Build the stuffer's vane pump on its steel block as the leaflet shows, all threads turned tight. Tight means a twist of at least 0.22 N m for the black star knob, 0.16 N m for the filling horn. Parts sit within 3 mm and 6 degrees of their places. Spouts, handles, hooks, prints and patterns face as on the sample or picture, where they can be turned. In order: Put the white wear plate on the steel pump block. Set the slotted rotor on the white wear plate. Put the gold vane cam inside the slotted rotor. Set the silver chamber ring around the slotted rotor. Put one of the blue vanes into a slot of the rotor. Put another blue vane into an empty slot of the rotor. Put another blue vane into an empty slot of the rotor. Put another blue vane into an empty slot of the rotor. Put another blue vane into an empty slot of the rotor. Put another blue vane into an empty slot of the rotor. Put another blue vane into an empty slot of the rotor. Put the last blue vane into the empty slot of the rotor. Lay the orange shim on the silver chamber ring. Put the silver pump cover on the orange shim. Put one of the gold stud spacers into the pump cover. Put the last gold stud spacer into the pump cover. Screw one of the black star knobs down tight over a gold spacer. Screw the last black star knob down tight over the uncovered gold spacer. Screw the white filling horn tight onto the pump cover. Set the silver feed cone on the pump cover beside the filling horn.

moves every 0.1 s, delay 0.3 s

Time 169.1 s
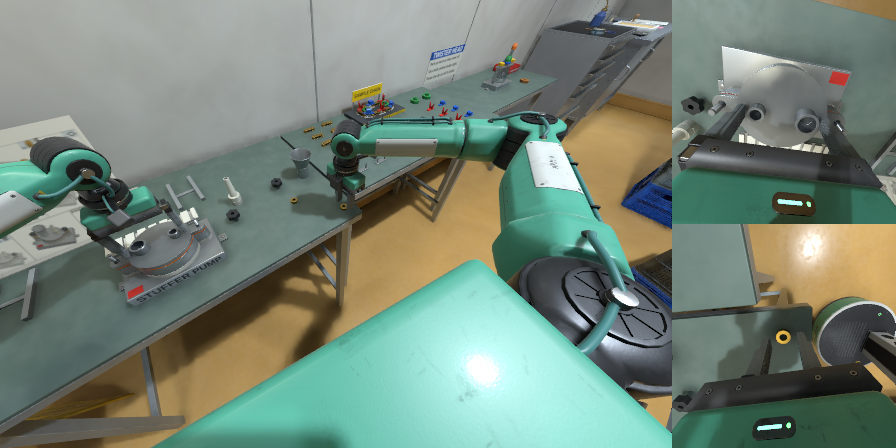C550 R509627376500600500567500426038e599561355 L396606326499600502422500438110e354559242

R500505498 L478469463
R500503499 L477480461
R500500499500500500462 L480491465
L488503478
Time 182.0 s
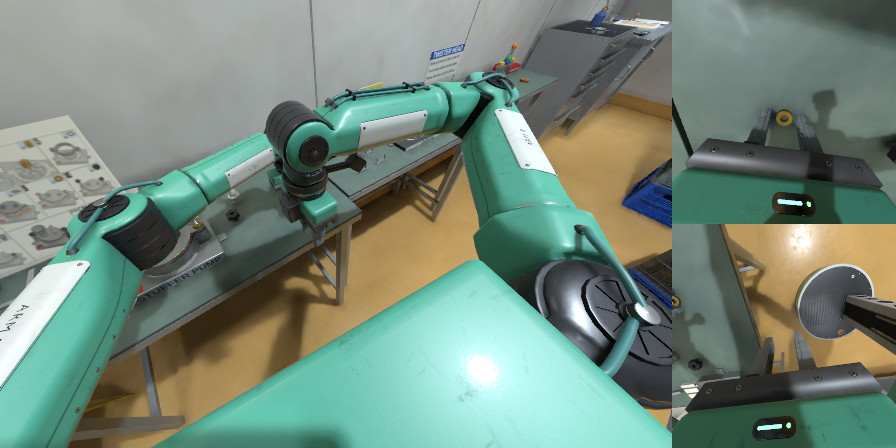C550 R490593319500600498560499420029e571547362 L467629383500600500416500445037e424567300

hold
L499490498
L495482497
L482474492
L468473487500501500500
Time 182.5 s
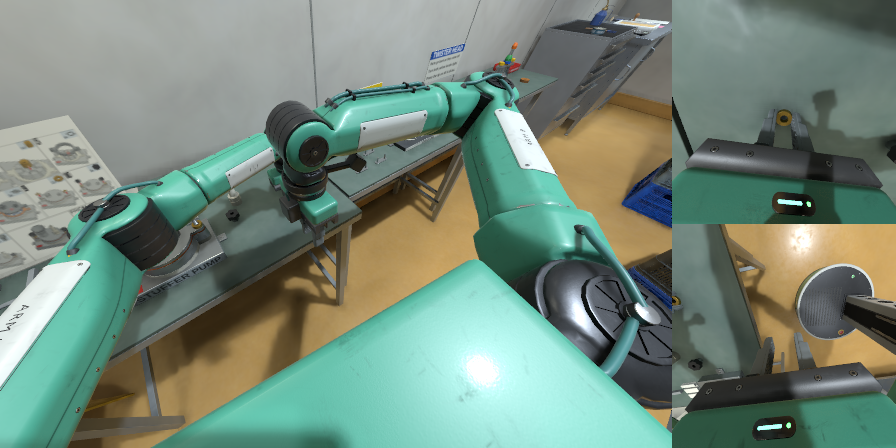C550 R490593319500600498560499420029e571547362 L467629383500600500416500446021e424567300

L455477483
L451483480
L449487479499501499500
L449487479
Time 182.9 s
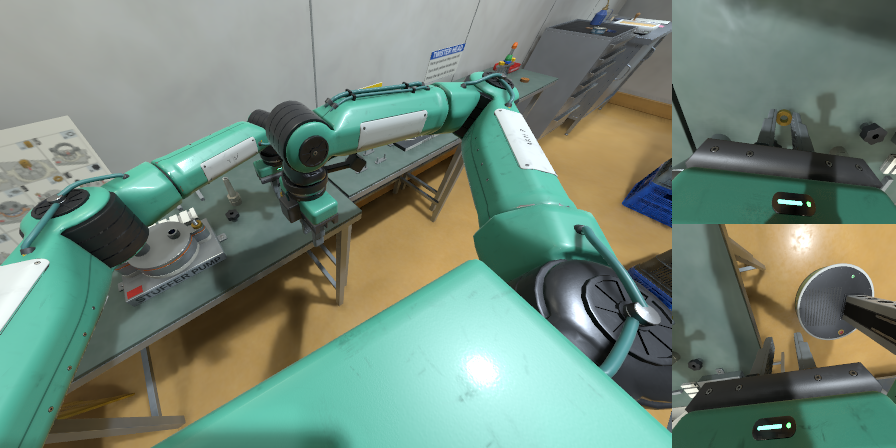C550 R490593319500600498560499420029e571547362 L458619379499600501416500446021e415563298

L450486480500501500500
L450486480500501501500
L449486478
L451487475499501500500
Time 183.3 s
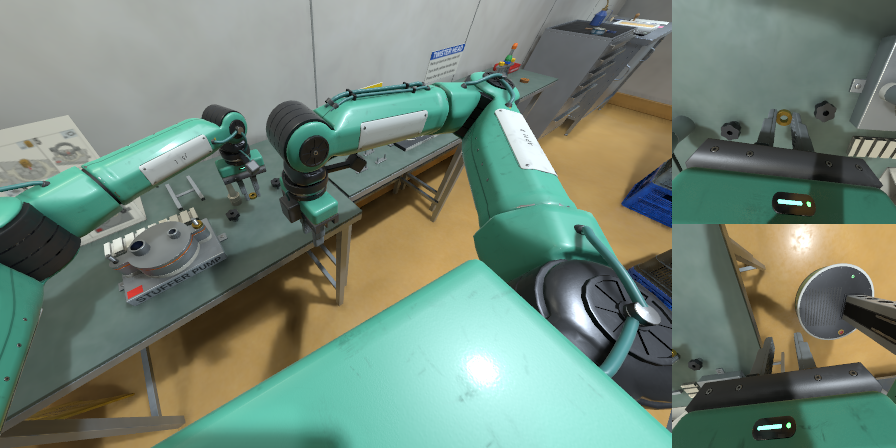C550 R490593319500600498560499420029e571547362 L437613371500600500415500447021e396560289

L454487471500502500500
L457486466
L462486461500501500500
L466486458499501500500
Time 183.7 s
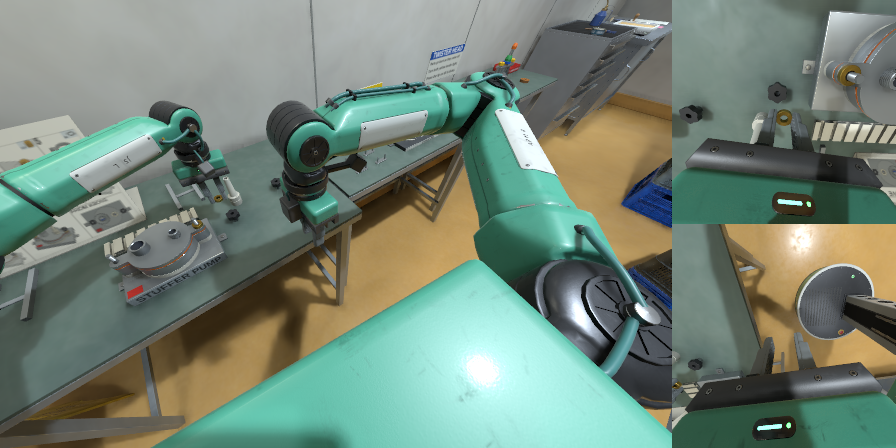C550 R490593319500600498560499420029e571547362 L417608362500600500414500449021e380557278

L468486455499501500500
L469486454499501500500
L469487454
L469487455500501500500
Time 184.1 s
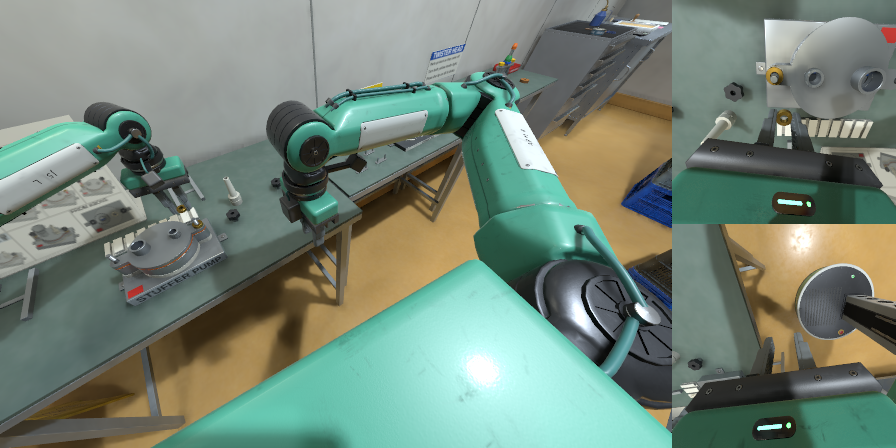C550 R490593319500600498560499420029e571547363 L401603346500600501413500450021e366555262

L470487455500502500500
L471488456
L476495463499501500500
L482504473
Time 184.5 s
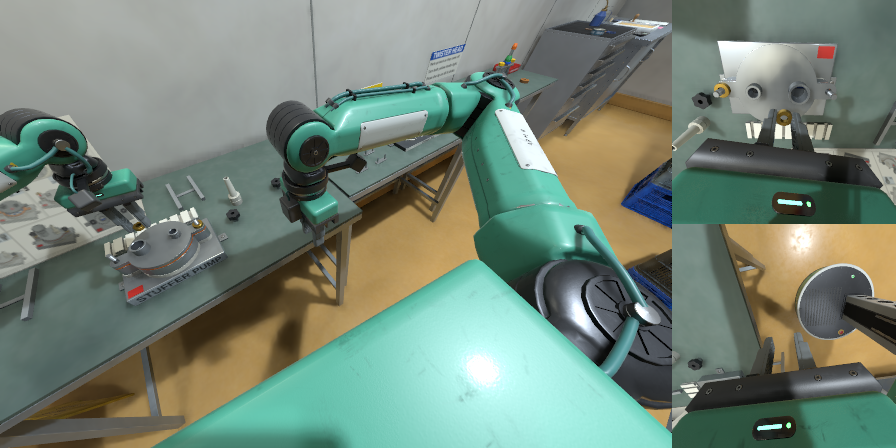C550 R490593319500600498560499420029e572547363 L389598327500600501412500452021e355554243

R501500500 L490512485
L497514494
L501509499
hold
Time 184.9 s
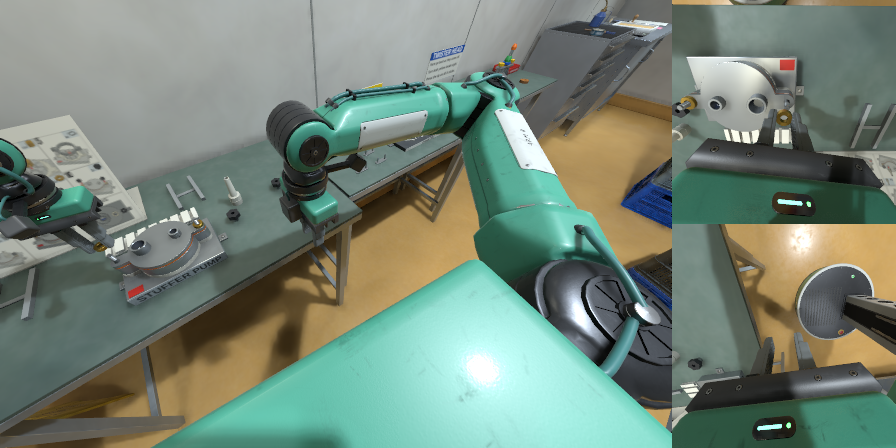C550 R490593319500600498560499420029e572547363 L379597314500600500412500453021e350554227

L501499499
hold
hold
hold
